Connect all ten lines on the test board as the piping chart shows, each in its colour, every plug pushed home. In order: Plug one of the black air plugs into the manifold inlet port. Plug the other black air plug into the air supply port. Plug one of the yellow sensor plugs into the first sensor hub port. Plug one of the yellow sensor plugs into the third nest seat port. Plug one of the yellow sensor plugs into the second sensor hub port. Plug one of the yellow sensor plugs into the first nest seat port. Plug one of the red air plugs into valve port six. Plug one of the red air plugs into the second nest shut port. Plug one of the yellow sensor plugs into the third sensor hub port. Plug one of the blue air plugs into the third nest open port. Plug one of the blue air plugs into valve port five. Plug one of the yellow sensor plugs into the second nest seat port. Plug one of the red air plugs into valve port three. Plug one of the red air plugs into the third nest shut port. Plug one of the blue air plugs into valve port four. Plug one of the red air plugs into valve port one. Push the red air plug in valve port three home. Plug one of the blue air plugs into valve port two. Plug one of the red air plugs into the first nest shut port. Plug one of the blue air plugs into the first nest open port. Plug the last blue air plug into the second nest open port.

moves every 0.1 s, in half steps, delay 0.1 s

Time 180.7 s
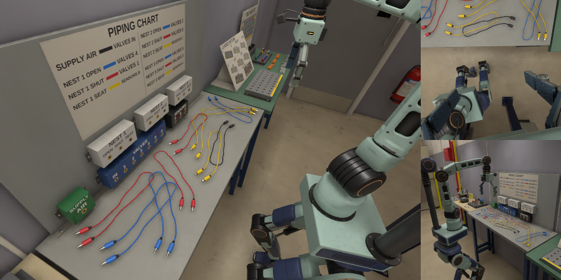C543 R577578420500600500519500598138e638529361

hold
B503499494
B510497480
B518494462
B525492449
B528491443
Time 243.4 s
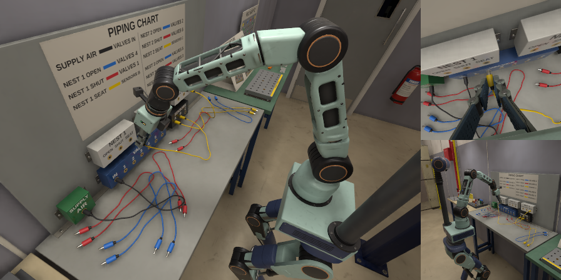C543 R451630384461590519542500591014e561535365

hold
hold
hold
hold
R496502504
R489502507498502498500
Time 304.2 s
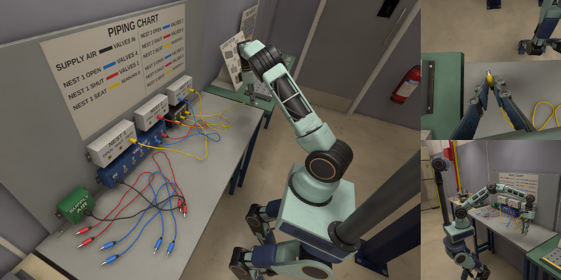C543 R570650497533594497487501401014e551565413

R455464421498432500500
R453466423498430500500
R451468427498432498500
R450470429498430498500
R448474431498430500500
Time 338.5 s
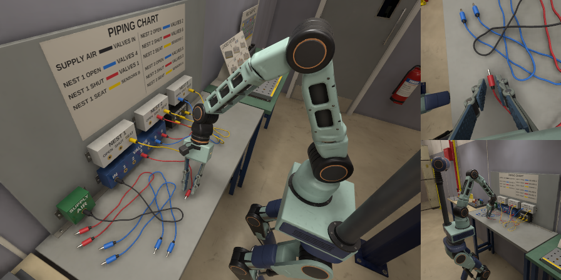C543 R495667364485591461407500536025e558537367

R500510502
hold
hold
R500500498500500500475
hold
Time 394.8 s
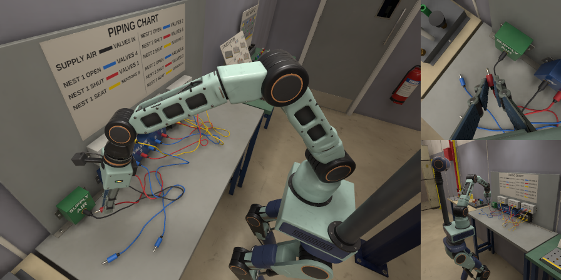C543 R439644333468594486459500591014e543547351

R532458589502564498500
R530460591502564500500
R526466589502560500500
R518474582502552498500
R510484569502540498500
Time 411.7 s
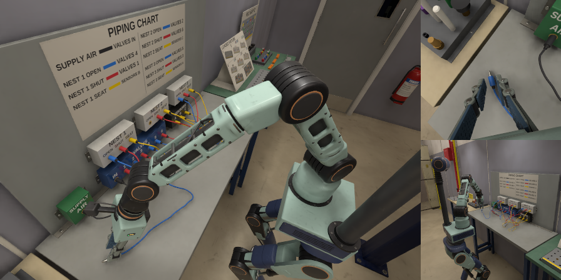C543 R447662305461591482458500591025e545549337

R502532500
R502526502
R500516500
R500510498
hold
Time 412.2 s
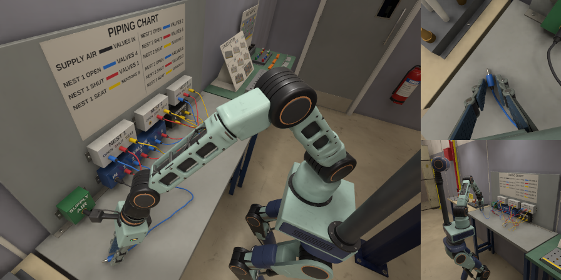C543 R447669305462591482456500590024e541552338

hold
R500500500500500500476
hold
hold
hold
hold
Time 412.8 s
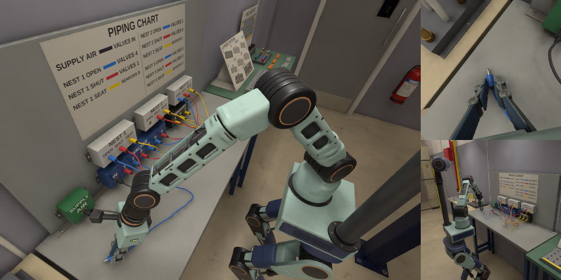C543 R447669305462591482456500590015e541553338

hold
hold
hold
R502486502
R506468503
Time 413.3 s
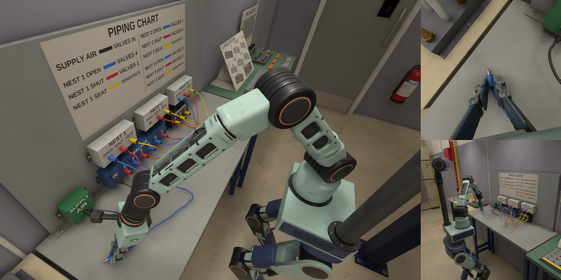C543 R447669305462591482456500590013e541553338

R510444505
R513426511500502500500
R527422537500508500500
R538424566500514500500
R546436587500518498500
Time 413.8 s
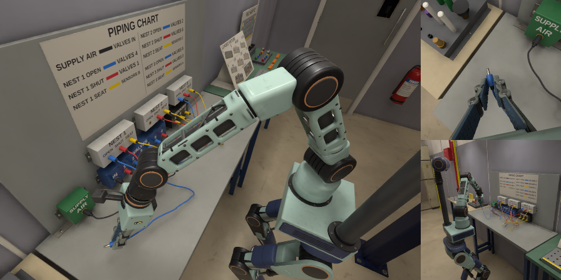C543 R452651311460590483460500592013e550544340

R547448595500524498500
R549454601500528498500
R550456605500530498500
R546460609500530498500
R544462611502532498500
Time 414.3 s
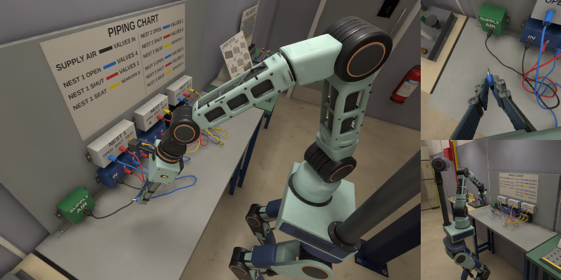C543 R465637338457590492483501599013e570532350

R540466612502532498500
R536470614502532500500
R531474615500534500500
R525476617500534498500
R517482618502530498500
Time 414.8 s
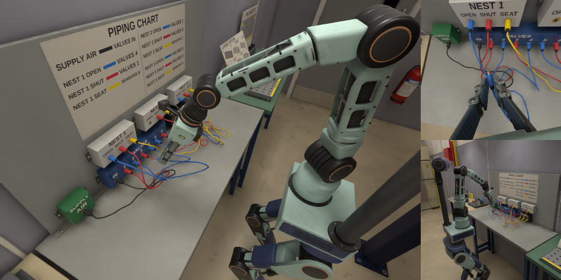C543 R476628369457590505514501599013e584527357

R505486621502530500500
R491496614502528500500
R476504604502522500500e450512499
R463512591502518500500
R455516570502514500500
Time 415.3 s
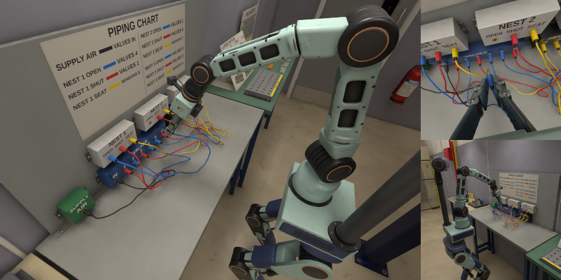C543 R474627400460590516538501593013e579528359

R457518548
R463516529502502502500
R474510516
R481506508
R489504505
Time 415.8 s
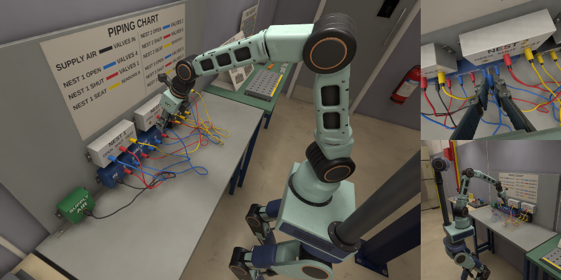C543 R465631410461590518542500591014e565533361

hold
hold
hold
R494500501
R488500503
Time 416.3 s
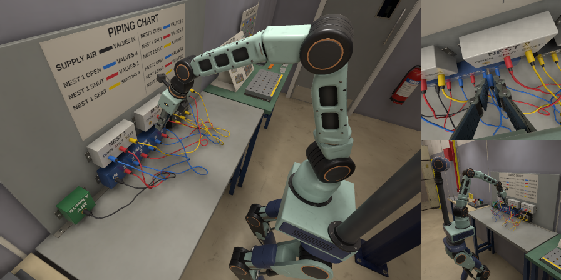C543 R464631411461590518542500591014e564534361

R487500505498500500500
R489500505
R489500505
R487500505
R489500505
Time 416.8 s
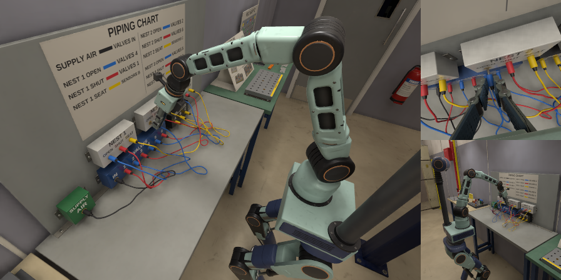C543 R460631412461590518542501591014e561535362

R487500505
R483498506
R479498510
R477500510
R473498512
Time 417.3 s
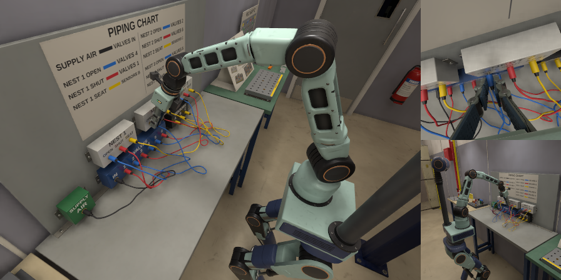C543 R458631413462591517542501591014e557537363

R473498512
R479498508
R479498508503500506500
R481498508
R489498505
R498498500
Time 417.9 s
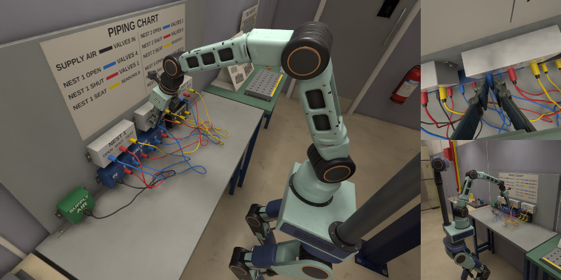C543 R457631414463591517543500590014e555538363

R502498498
R506498497
hold
hold
R506498497500500498511
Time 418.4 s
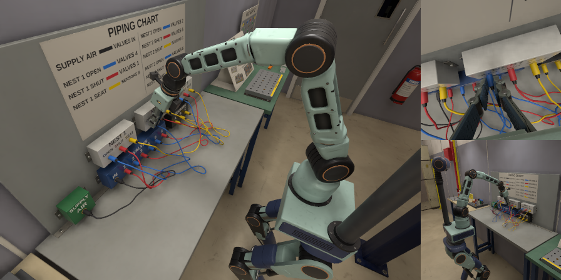C543 R457631414460590518542500591013e558537363

hold
hold
hold
R500500500
R506488499
